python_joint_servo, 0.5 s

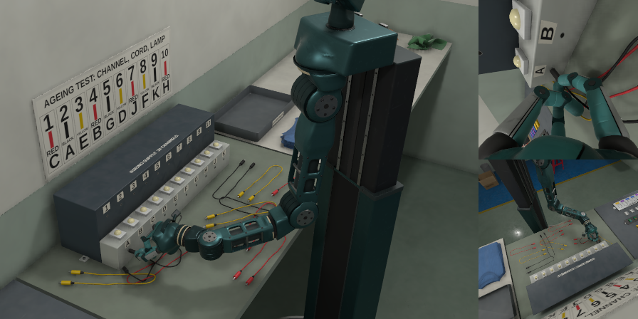R joints 13 -3 85 83 46 116, 483 -237 836, 55 -56 -62, -16 66 -73, 14, tips 0 30 106, 8 4 149, -7 4 149. Torso joints 706. Base. Camera 974 1042 2009, -46 -71 -53, -85 53 3
arm.servo_j([0.230, -0.050, 1.486, 1.452, 0.801, 2.030])
arm.gripper.move(0.014)
arm.move_thumb(0.000, 0.030, 0.106)
arm.move_index(0.008, 0.004, 0.149)
arm.move_middle(-0.007, 0.004, 0.149)
torso.move(0.706)
base.move(0.000, 0.000, 0.000)

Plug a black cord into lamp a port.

arm.servo_j([0.249, -0.034, 1.469, 1.438, 0.788, 2.045])
arm.gripper.move(0.012)
arm.move_thumb(0.000, 0.029, 0.106)
arm.move_index(-0.006, -0.003, 0.140)
arm.move_middle(0.007, -0.004, 0.139)
